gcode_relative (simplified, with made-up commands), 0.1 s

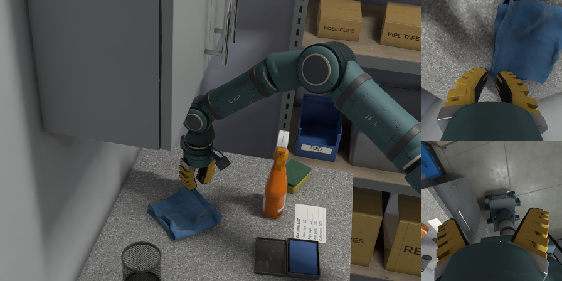R 459 75 248, 0 0 -100, 0 -100 0, 87. L 259 746 54, 0 0 -100, -80 60 0, 15. Camera -905 384 1058, 78 22 -59, 31 -95 5

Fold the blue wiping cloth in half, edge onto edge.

T2 G91 G1 X0.7 Y0.0 Z-6.7 A0.0 B0.0 C0.0 S13.1
